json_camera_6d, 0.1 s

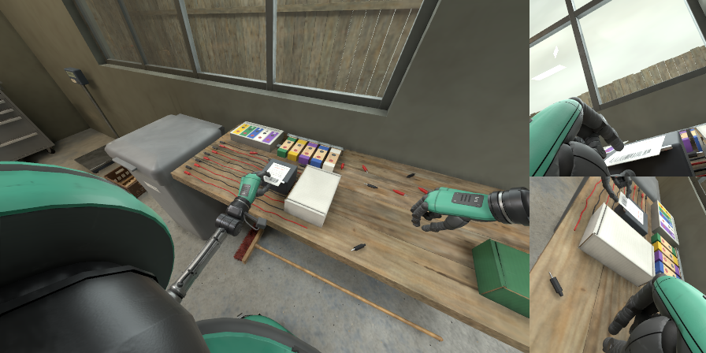R 397 122 444, 10 64 76, -73 -47 49, 0, tips 15 37 125, 16 56 125, 6 43 74, -10 40 66, -21 39 60. L 13 16 662, 55 -13 82, 0 99 16, 12, tips 15 -27 124, 15 -66 126, 7 -43 74, -10 -40 66, -22 -39 60. Base. Head 31 41. Camera 545, -2 -73 -69
{"right": {"position": [0.397, 0.122, 0.444], "rotation": [-0.674, 0.608, -0.420, -0.732, -0.474, 0.489], "gripper": 0.000, "thumb": [0.015, 0.037, 0.125], "index": [0.016, 0.056, 0.125], "middle": [0.006, 0.043, 0.074], "ring": [-0.010, 0.040, 0.066], "little": [-0.021, 0.039, 0.060]}, "left": {"position": [0.013, 0.016, 0.662], "rotation": [0.834, 0.086, -0.546, 0.001, 0.987, 0.158], "gripper": 0.012, "thumb": [0.015, -0.027, 0.124], "index": [0.015, -0.066, 0.126], "middle": [0.007, -0.043, 0.074], "ring": [-0.010, -0.040, 0.066], "little": [-0.022, -0.039, 0.060]}, "base": [0.000, 0.000, 0.000], "head": [0.542, 0.719]}

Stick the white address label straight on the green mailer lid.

{"right": {"position": [0.397, 0.122, 0.445], "rotation": [-0.674, 0.608, -0.420, -0.732, -0.474, 0.489], "gripper": 0.000, "thumb": [0.015, 0.038, 0.124], "index": [0.016, 0.056, 0.125], "middle": [0.006, 0.043, 0.074], "ring": [-0.010, 0.040, 0.066], "little": [-0.021, 0.039, 0.060]}, "left": {"position": [0.013, 0.016, 0.662], "rotation": [0.834, 0.086, -0.545, 0.001, 0.988, 0.157], "gripper": 0.005, "thumb": [0.015, -0.032, 0.124], "index": [0.015, -0.060, 0.126], "middle": [0.006, -0.043, 0.074], "ring": [-0.010, -0.040, 0.066], "little": [-0.021, -0.039, 0.060]}, "base": [0.000, 0.000, 0.000], "head": [0.541, 0.719]}
